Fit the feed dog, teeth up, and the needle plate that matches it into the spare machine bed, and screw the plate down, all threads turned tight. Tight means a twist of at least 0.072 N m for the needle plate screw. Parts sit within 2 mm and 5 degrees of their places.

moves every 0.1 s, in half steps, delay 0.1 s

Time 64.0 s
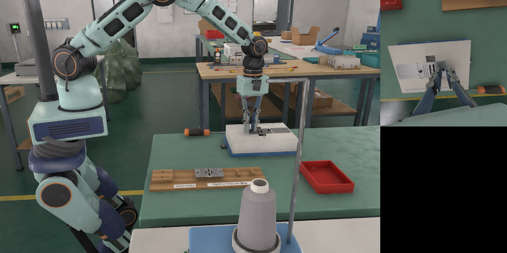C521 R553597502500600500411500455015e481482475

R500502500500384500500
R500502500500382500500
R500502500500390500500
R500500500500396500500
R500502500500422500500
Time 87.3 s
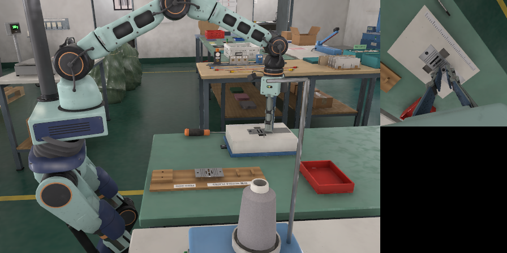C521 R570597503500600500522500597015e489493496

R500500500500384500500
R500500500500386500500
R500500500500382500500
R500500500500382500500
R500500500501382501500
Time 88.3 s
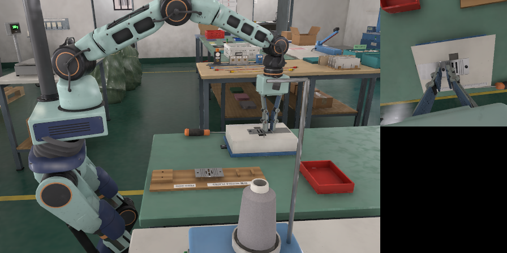C521 R569597503500600500404500471015e490495484

R499502501500382500500
R500502500500384500500
R500502500501388501500e502516470
R500502500501394501500
R501502499501422499500
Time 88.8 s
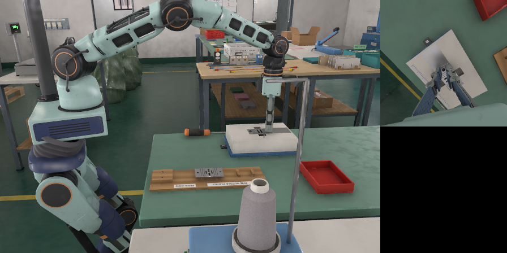C521 R570597503500600500490500401015e491499477

R501500501501462499500
R500500500500492500500
hold
hold
hold
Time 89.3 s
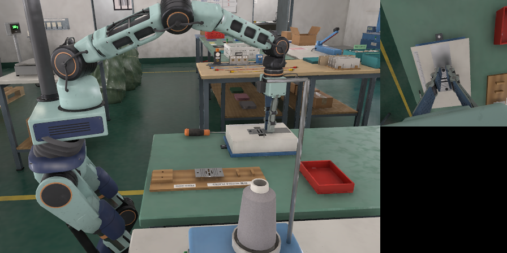C521 R570597503500600500516500401015e491499476

hold
hold
R500500500500500500485
hold
hold
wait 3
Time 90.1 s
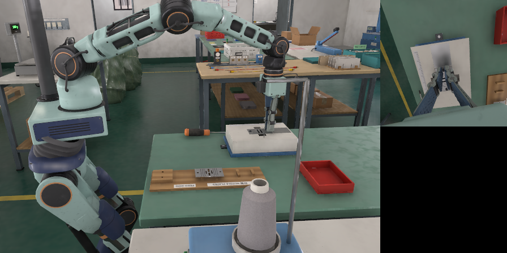C521 R570597503500600500516500401008e491499476

R500500500500520500500
R500500500500560500500
R500502500500590500500
R500502500500606500500
R500502500499610501500
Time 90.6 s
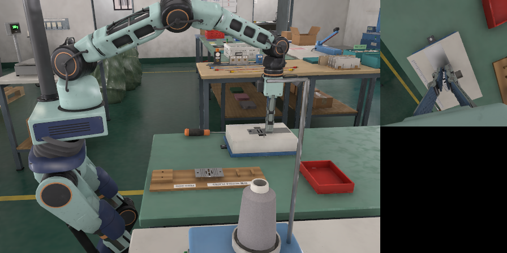C521 R570597503500600500478500403007e490498478

R500502500499614501500
R499502501500612500500
R499502501500612500500
R500502500499612501500
R500502500499612501500
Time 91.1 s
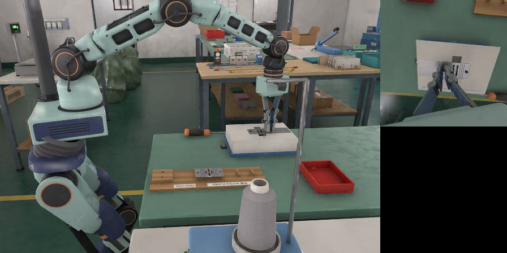C521 R570597503500600501402500481007e490495485

R500502500499612501500
R500502500500610500500
R500502500500614500500
R500502500499612501500
R500502500499612501500
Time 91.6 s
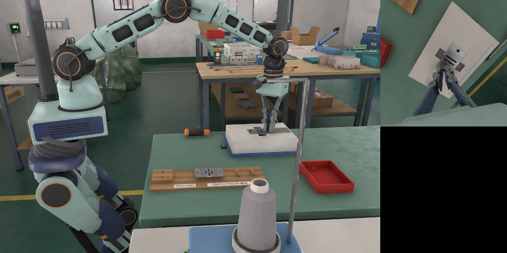C521 R570597503500600501427500569007e489494490

R500502500500614500500
R500502500499614499500
R500502500497614500500
R500502500499614501500
R500502500500612500500
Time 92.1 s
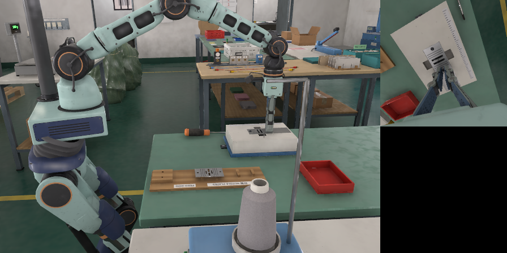C521 R570597503500600500525500597007e489494497

R500502500500614500500
R500502500500610500500
R500502500500612500500
R500502500499612501500
R500502500499610501500
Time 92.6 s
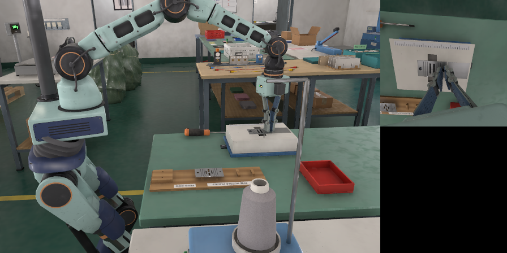C521 R570597503500600501599500517007e488495505

R500502500497602500500
R500502500499588499500
R500502500500572500500
R500502500500560500500
R500502500499556501500
